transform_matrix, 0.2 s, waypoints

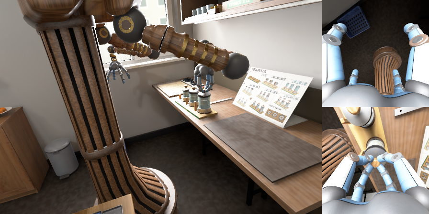R 614 -80 181, 0 0 -100, 26 -96 0, 20, tips 0 -20 177, 20 0 177, 0 20 177, -20 -1 177. L 267 688 209, 0 0 -100, 100 7 0, 195, tips 0 110 179, 110 0 179, 0 -110 179, -110 0 179. Base. Camera -200 -908 570, 45 80 -39, 84 -52 -12
right matrix: 0.965 0.263 -0.002 0.614 0.263 -0.965 0.001 -0.080 -0.002 -0.002 -1.000 0.181; gripper: 0.020; thumb: 0.000 -0.020 0.177; index: 0.020 0.000 0.177; middle: 0.000 0.020 0.177; ring: -0.020 -0.001 0.177
left matrix: -0.075 0.997 0.001 0.267 0.997 0.075 0.003 0.688 0.003 0.001 -1.000 0.209; gripper: 0.195; thumb: 0.000 0.110 0.179; index: 0.110 0.000 0.179; middle: 0.000 -0.110 0.179; ring: -0.110 0.000 0.179
base: 0.000 0.000 0.000

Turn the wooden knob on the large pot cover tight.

right matrix: 0.971 0.239 -0.003 0.614 0.239 -0.971 -0.001 -0.081 -0.003 0.000 -1.000 0.181; gripper: 0.021; index: 0.021 0.000 0.177; middle: 0.000 0.022 0.177; ring: -0.021 -0.001 0.177
left matrix: -0.075 0.997 0.000 0.267 0.997 0.075 0.003 0.687 0.003 0.000 -1.000 0.209
